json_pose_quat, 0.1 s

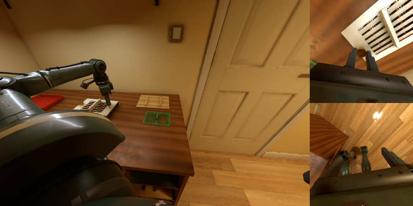R 384 -162 167, 0 0 -100, 0 -100 0, 110. L 257 618 74, -1 1 -100, 22 98 1, 26. Base. Head 45 34. Camera 92 63 414, 59 58 -56, 71 -71 0
{"right": {"position": [0.384, -0.162, 0.167], "rotation": [0.000, -1.000, 0.001, 0.000], "gripper": 0.110}, "left": {"position": [0.257, 0.618, 0.074], "rotation": [0.003, -0.110, -0.994, -0.003], "gripper": 0.026}, "base": [0.000, 0.000, 0.000], "head": [0.784, 0.595]}

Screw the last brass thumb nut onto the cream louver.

{"right": {"position": [0.384, -0.163, 0.167]}, "left": {"position": [0.257, 0.618, 0.072], "rotation": [0.004, -0.111, -0.994, -0.002], "gripper": 0.020}}
